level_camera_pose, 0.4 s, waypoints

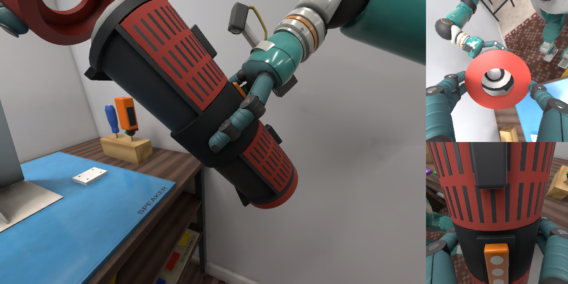R -1 61 213, -70 70 -13, -17 1 99, 104, tips 0 -61 146, 12 60 147, -12 60 147. L -144 -88 189, 71 70 10, -52 61 -60, 101, tips 0 61 146, 12 -57 147, -12 -57 147. Base. Head -9 23. Camera 1077, 0 39 92, 100 0 0
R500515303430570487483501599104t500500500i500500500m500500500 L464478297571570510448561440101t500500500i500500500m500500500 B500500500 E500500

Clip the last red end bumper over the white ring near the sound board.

R500515303430570487483501599089t500536499i500467500m500468500 L464478297571570510448561440086t500462498i500531499m500530499 B501501574
